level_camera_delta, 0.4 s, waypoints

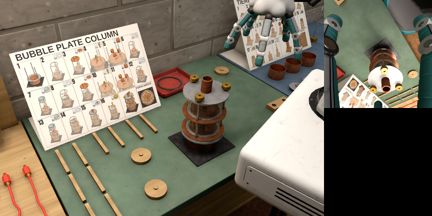R 263 356 750, 0 100 0, -83 0 -56, 158, tips 0 -90 147, 85 -28 147, 53 73 147, -53 73 147, -86 -28 147. Base. Camera 679, 0 60 80, 100 0 0

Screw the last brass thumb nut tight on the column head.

R509498504500476500499t500500500i499501500m500499500r500500500l500500500
